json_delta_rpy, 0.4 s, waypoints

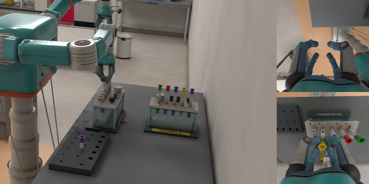R 400 -61 1040, 0 -1 -100, 78 63 -1, 8, tips 0 -12 122, 10 0 122, 0 10 122, -12 0 122. L 321 440 1169, -1 0 -100, 62 -78 0, 36, tips 0 25 123, 25 0 123, 0 -25 123, -25 0 123. Base. Camera 564 -1541 1555, -1 93 -36, 100 4 8

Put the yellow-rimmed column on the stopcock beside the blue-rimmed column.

{"right": {"position": {"x": -0.1, "y": -0.4, "z": -3.3}, "rotation": {"roll": 0.2, "pitch": -0.1, "yaw": 0.1}, "grip": 0.00, "thumb": {"thumb_x": 0.0, "thumb_y": 19.8, "thumb_z": -13.8}, "index": {"index_x": -27.0, "index_y": -1.0, "index_z": -20.0}, "middle": {"middle_x": -0.5, "middle_y": -27.4, "middle_z": -20.4}, "ring": {"ring_x": 29.0, "ring_y": -1.0, "ring_z": -21.9}}, "left": {"position": {"x": -0.5, "y": -0.4, "z": 0.3}, "thumb": {"thumb_x": 0.0, "thumb_y": -0.2, "thumb_z": 0.0}, "index": {"index_x": -0.1, "index_y": 0.0, "index_z": 0.0}, "middle": {"middle_x": 0.0, "middle_y": 0.3, "middle_z": -0.1}, "ring": {"ring_x": 0.1, "ring_y": 0.0, "ring_z": 0.0}}, "base": {"forward": -0.2, "left": 0.0, "turn_left": 0.0}}
